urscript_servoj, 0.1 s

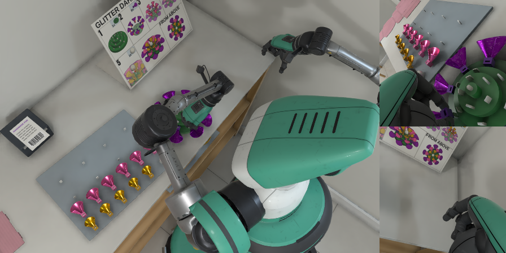R joints 105 103 -66 138 -92 80 -143, 388 -331 1032, -1 -1 -100, 100 -1 -1, 52, tips 15 1 125, 15 92 126, 6 43 74, -10 40 66, -22 39 59. L joints 116 -1 -113 89 104 -104 169, 418 -12 853, -7 0 -100, -7 -100 1, 2, tips 15 -34 125, 16 -58 126, 7 -45 63, -10 -42 56, -22 -42 51. Torso joints 190. Camera 27 384 1938, 31 -32 -89, -59 -80 8
servoj([1.8275, 1.7927, -1.1485, 2.4008, -1.6009, 1.3945, -2.5025]) # right
rq_move(118) # right
set_thumb([0.015, 0.001, 0.125]) # right
set_index([0.015, 0.092, 0.126]) # right
set_middle([0.006, 0.043, 0.074]) # right
set_ring([-0.010, 0.040, 0.066]) # right
set_little([-0.022, 0.039, 0.059]) # right
servoj([2.0255, -0.0240, -1.9749, 1.5578, 1.8077, -1.8188, 2.9496]) # left
rq_move(249) # left
set_thumb([0.015, -0.034, 0.125]) # left
set_index([0.016, -0.058, 0.126]) # left
set_middle([0.007, -0.045, 0.063]) # left
set_ring([-0.010, -0.042, 0.056]) # left
set_little([-0.022, -0.042, 0.051]) # left
set_torso([0.190])

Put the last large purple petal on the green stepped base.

set_thumb([0.015, 0.001, 0.124]) # right
set_middle([0.006, 0.043, 0.075]) # right
set_little([-0.021, 0.039, 0.060]) # right
servoj([2.0261, -0.0249, -1.9788, 1.5637, 1.8033, -1.8170, 2.9583]) # left
rq_move(255) # left
set_thumb([0.017, -0.046, 0.121]) # left
set_index([0.018, -0.046, 0.122]) # left
set_ring([-0.011, -0.042, 0.057]) # left
